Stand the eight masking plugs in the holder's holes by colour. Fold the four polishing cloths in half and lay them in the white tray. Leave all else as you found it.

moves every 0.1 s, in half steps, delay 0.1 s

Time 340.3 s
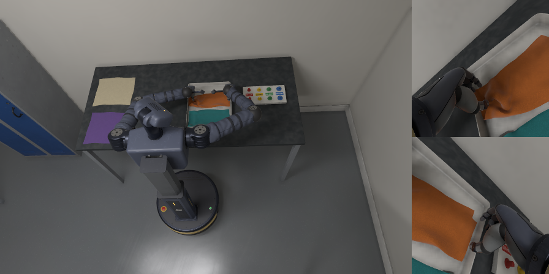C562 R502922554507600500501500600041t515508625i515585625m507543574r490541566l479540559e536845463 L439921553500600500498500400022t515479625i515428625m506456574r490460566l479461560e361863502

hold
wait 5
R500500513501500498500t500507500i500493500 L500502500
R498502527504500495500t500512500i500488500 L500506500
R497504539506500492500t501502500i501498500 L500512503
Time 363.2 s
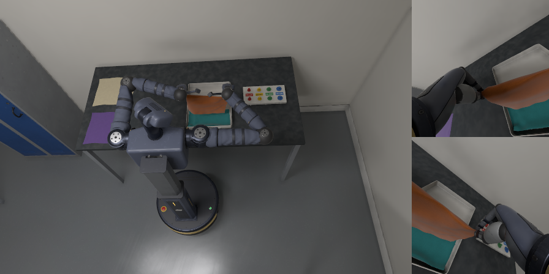C562 R498871516500599510502490599000t515538625i517552626m507545562r490543556l478542551e546834423 L434868517498600509525509404000t510459625i517448626m506455563r490457556l478458551e362815505

L498504499500474500500e525474489
R500500497 L498504499498474499500
R498502499 L500504500498474499500
L499504502500474500500
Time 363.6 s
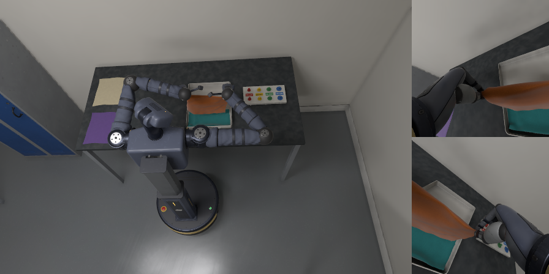C562 R498872516500599510502490599000t515538625i517552626m507545562r490543556l478542551e546834422 L434869517497600508541509409000t510459625i517448626m506455563r490457556l478458551e367813504

L499504502500474500500
R500500500 L500504500497474500500
L501504498497474500500e522492492
R498502499 L498504499500474500500e523478488
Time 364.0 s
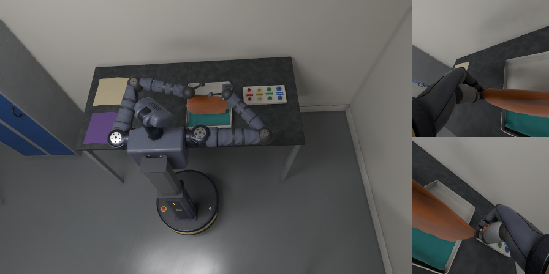C562 R498872516500599510502490599000t515538625i517552626m507545562r490543556l478542551e546834422 L433870517495600506560508421000t510459625i517448626m506455563r490457556l478458551e372814503

L498504499500474500500
L499504502498472499500
L499504502498474499500e518508497
L499504502500480500500
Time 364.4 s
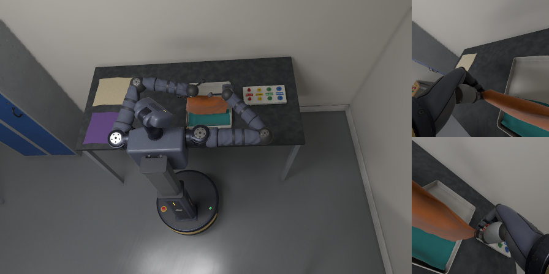C562 R498872516500599510502490599000t515538625i517552626m507545562r490543556l478542551e546834422 L433870517495600505574507433000t509459625i517448626m506455563r490457556l478458551e376813502

R500500500 L500502500500486500500e509494495
hold
hold
hold
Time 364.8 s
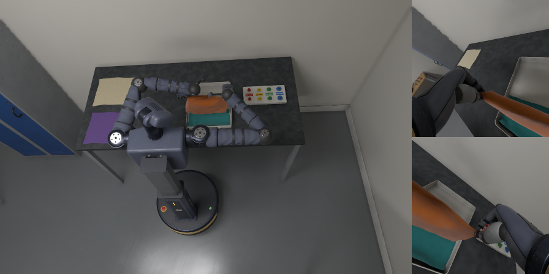C562 R498872516500599510502490599000t515538625i517552626m507545562r490543556l478542551e546834422 L433871517494600504578507437000t509459625i517449626m506455563r490457556l478458551e377813501

hold
hold
hold
L498500499
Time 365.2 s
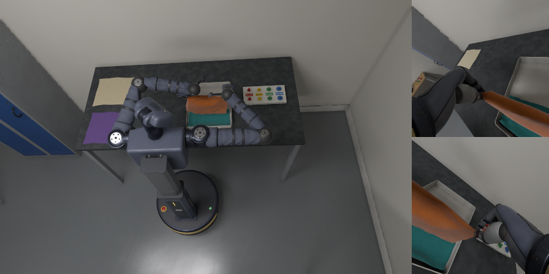C562 R498872516500599510502490599000t515538625i517552626m507545562r490543556l478542551e546834422 L433871517494600504578507437000t509459625i517449625m506455563r490457556l478458551e377813501

hold
hold
hold
hold
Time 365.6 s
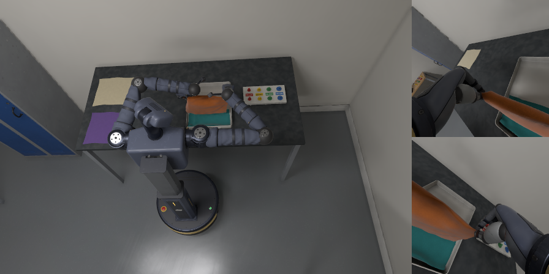C562 R498872516500599510502490599000t515538625i517552626m507545562r490543556l478542551e546834422 L433871517494600504578507437000t509459625i517449625m506455563r490457556l478458551e377813501

hold
hold
hold
hold
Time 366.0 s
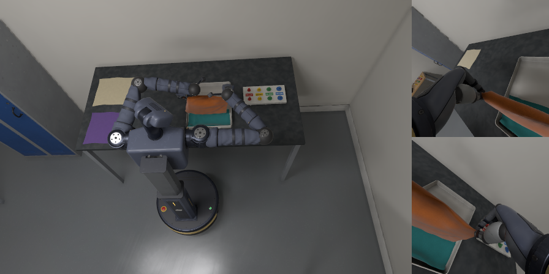C562 R498872516500599510502490599000t515538625i517552626m507545562r490543556l478542551e546834422 L433871517494600504578507437000t508459625i517449625m506455563r490457556l478458551e377813501

hold
hold
hold
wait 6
R500506500 L498506499500498500500
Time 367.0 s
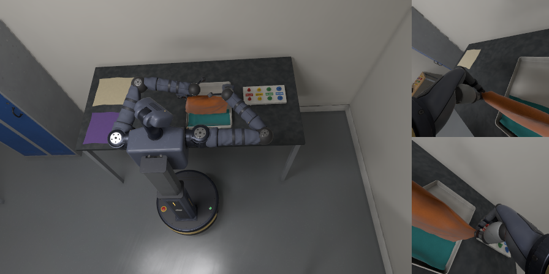C562 R498872516500599510502490599000t515538625i517552626m507545562r490543556l478542551e546834422 L433871517494600504578507437000t509459625i517449625m506455563r490457556l478458551e377813501

R500514500498500499500 L498514499
R501520498497500500500 L500520500500498500500
R502524501496500499500 L502524501500496500500
R503524503496500499500 L503526500500496500500
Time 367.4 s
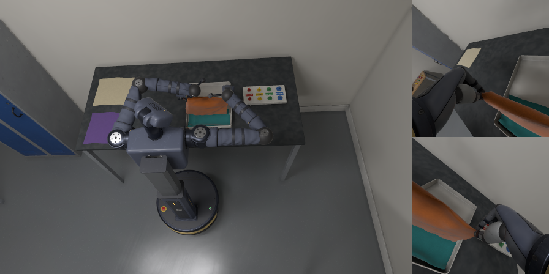C562 R498876516500600508502492600000t515538625i517552626m507545562r490543556l478542551e546834423 L433875517494600504579507439000t508459625i517449625m506455563r490457556l478458551e378815501

R503522505 L503524503500496500500
R504520514 L504520511
R505520522 L506520518500498500500
R507518526 L507520524500498500500e506524502
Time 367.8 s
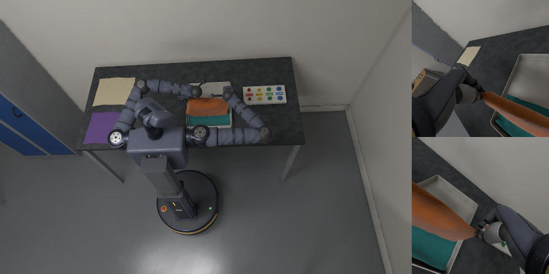C562 R499882520500600507501493600000t515538625i517552626m507545562r490543556l478542551e546834425 L435880520494600504580507441000t508459625i517449625m506455563r490457556l478458551e380819501

R506518528 L506520528e505530504
R505518532 L506520531e506528502
R503518534503500500500 L505518532502498501500e507528501
R505518535 L504518537e507530501
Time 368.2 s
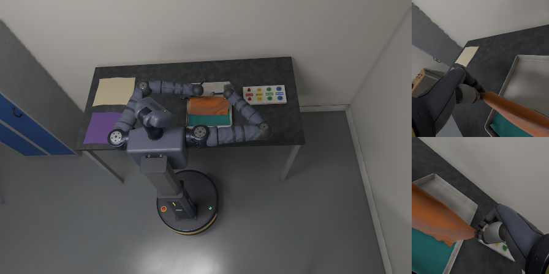C562 R500886527500600508501492600000t515538625i517552626m507545562r490543556l478542551e546835431 L436885527493600504581508442000t508459625i517449625m506455563r490457556l478458551e381825502

R504520537 L505518538503500500500e507530501
R504522537503500500500 L504522537503502500500e507532501
R502522535506500499500 L502524535503504503500e508532499
R500524534507500501500 L501526537505506504500e510524498
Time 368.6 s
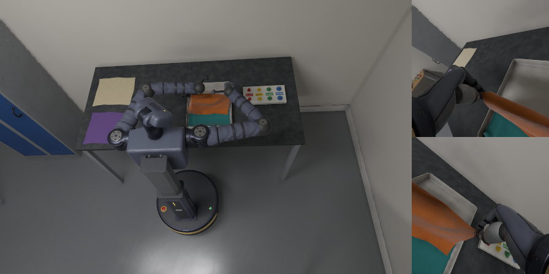C562 R501891535500599510501490599000t515538625i517552626m507545562r490543556l478542551e545835438 L436890535492600506580510440000t508459625i517450625m506455563r490457556l478458551e383832502

R500526534507500501500e499504514 L502526535505510504500e508524496
R502530533507500501500 L502528535505510504500
R500530534507500498500 L502530535506510505500e511536496
R499530536507500498500e494510529 L502532535506510505500e509544495
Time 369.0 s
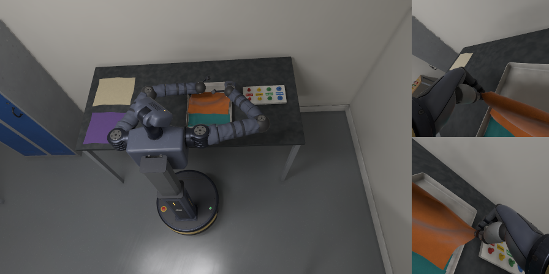C562 R501898543501599515501485599000t515538625i517552626m507545562r490543556l478542551e544837444 L437896543489599510575515435000t508459625i517450625m506455563r490457556l478458551e385838501

R500530534508500499500 L500532534505510504500e504542495
R499528533510502498500 L499532536506514505500e504534495
R497532532508502496500 L499534533508520506500e497534497
R497532532509500495500 L500532531508522506500e491534498
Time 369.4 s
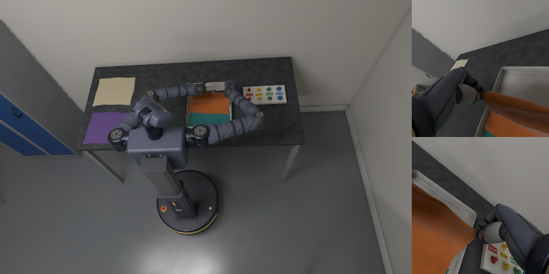C562 R501903550502598520501479598000t515538625i517552626m507545562r490543556l478542551e542839450 L437902550486598514567520429000t508459625i517450625m506455563r490457556l478458551e385846500

R499532533509502495500 L499532533509524505500e489534501
R497530532511502496500 L499532533509524505500e484532500
R499528530511502496500 L499532530509522505500e486532499
R498528527511502493500 L500528528511522506500e487534497
